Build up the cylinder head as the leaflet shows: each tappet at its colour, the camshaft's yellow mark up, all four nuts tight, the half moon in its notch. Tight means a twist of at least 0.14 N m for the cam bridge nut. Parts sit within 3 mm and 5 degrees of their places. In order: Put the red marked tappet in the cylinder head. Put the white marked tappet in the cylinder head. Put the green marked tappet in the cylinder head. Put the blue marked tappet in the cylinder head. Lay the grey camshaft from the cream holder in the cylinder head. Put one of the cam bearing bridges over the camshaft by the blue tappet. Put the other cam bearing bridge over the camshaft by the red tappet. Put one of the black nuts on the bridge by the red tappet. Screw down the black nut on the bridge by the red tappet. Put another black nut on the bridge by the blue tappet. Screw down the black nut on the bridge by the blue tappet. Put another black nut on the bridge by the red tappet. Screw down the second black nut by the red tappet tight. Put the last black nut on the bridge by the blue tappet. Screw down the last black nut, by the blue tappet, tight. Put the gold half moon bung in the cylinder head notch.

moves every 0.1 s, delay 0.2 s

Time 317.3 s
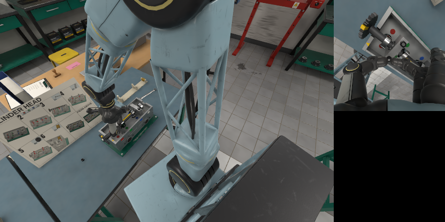C553 R441660349500600500512500599006t500484658i530608669m500513660r470609669e506506304

R499500500499543500500i500492504r500492505
R499500499500543499500
R499500499500542499500
R499500500500542500500i500497501r500499500
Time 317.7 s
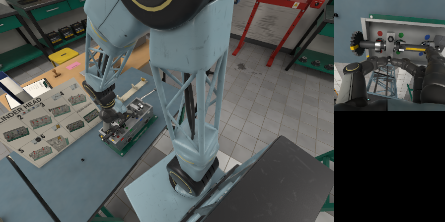C553 R441660349500600499562501579006t500484658i530600674m500513660r470601674e506506304

R499500500500542500500
R499500500500543500500
R499500500500543500500r500498500
R499500500500543500500
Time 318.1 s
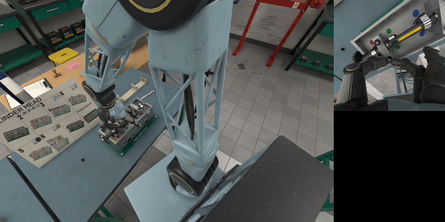C553 R441660349500600500596500528006t500485658i530596676m500513660r470597675e505506303

R499500500500540500500r500498501
R499500500500525500500
R499500500500509500500
hold
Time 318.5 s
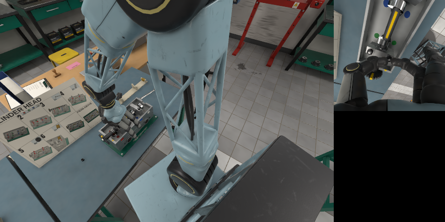C553 R441660349500600500595500468006t500485658i530595676m500513660r470595676e505506302

hold
R499500500500500500500t500503498m500495497
R499500500500498500500t500501500m500499500
R499500500500483500500t500499500m500501500
R499500500500466500500
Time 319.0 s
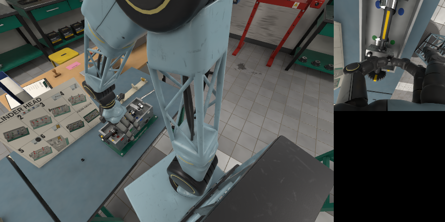C553 R441660349500600500591500459006t500485658i530595676m500513660r470595676e505506302

R499500500500457500500t500498500m500501500
R500500500500456500500t500498500m500501500
R500500500500456500500t500497500m500502499
R500500500500457501500
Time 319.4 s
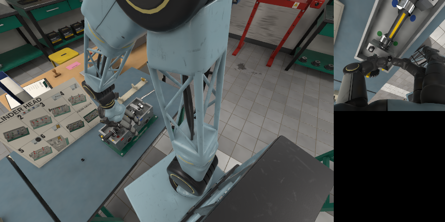C553 R441660349500600500600500506009t500484658i530595676m500516661r470595676e505506303

R500500500500457501500i500513493r500513493
R501500500500457500500i500517491r500517491
R500500500500457500500i500517490r500520487
R500500500500457500500i500515489m500499500r500515489
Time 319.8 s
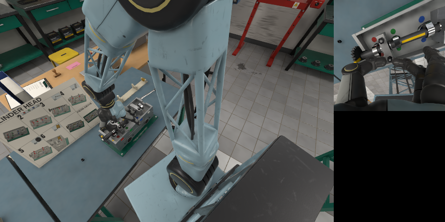C553 R441660349500600500582500557013t500481658i530598675m500517660r470598675e505506303

R500500500500457501500i500513490r500512490
R500500500500457501500r500508494
R501500500500457500500i500505496r500505496
R501500500501457500500i500502498
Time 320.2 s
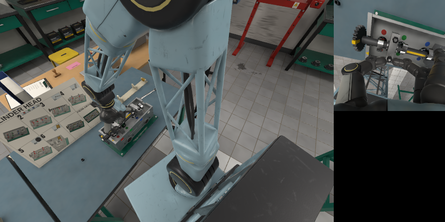C553 R440661349500600500525500597012t500481658i530621660m500516660r470621660e506506304

R500500500500457500500
R500500500500457500500r500503497e503500505
R500500501500457500500
R501500501500456500500
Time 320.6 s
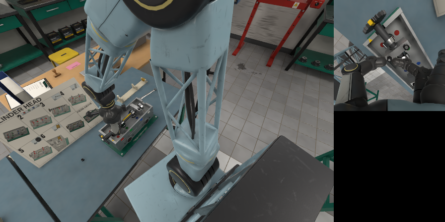C553 R441660349500600500470500596012t500481658i530624657m500516660r470621660e506506305

R500499500500456500500
R500500500500460500500r500504496
R500500500500475500500
R500500500500490500500
